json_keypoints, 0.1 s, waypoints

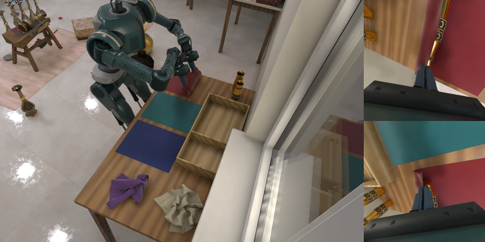R 406 27 67, 41 -4 -91, -91 7 -42, 2. L 418 179 67, 42 -5 -91, -91 7 -42, 3. Base. Camera 694 -1137 1102, -15 63 -76, 95 31 6
{"right": {"points": [356.1, 31.5, 175.7, 415.8, 26.0, 71.2, 395.7, 27.6, 62.0]}, "left": {"points": [367.8, 184.7, 175.7, 407.6, 179.7, 62.1, 428.2, 178.2, 71.6]}, "base": [0.0, 0.0, 0.000]}

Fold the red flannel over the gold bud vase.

{"right": {"points": [356.3, 31.9, 175.8, 424.8, 25.3, 75.3, 386.6, 28.4, 57.8]}, "left": {"points": [369.8, 184.6, 176.3, 400.8, 180.4, 58.7, 437.5, 177.7, 75.4]}, "base": [0.3, 0.2, 0.000]}
